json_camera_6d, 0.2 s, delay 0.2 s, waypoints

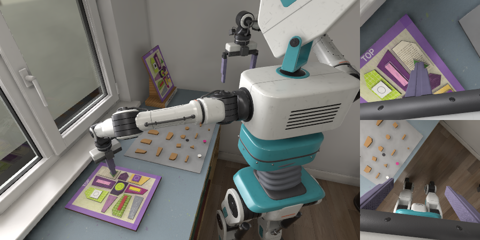R 275 -203 1008, 3 81 59, 98 -15 15, 128. L -329 253 1025, 4 81 59, 75 -41 52, 0. Base. Camera 1590, -4 -81 -59
{"right": {"position": [0.275, -0.203, 1.008], "rotation": [-0.204, -0.571, 0.795, 0.978, -0.148, 0.145], "gripper": 0.128}, "left": {"position": [-0.329, 0.253, 1.025], "rotation": [-0.666, -0.417, 0.619, 0.745, -0.413, 0.524], "gripper": 0.000}, "base": [0.000, 0.000, 0.000]}

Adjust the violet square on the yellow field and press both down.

{"right": {"position": [0.275, -0.203, 1.008], "rotation": [-0.204, -0.571, 0.795, 0.978, -0.148, 0.145], "gripper": 0.128}, "left": {"position": [-0.292, 0.239, 1.001], "rotation": [-0.791, -0.338, 0.510, 0.611, -0.484, 0.626], "gripper": 0.050}, "base": [0.000, 0.000, 0.000]}
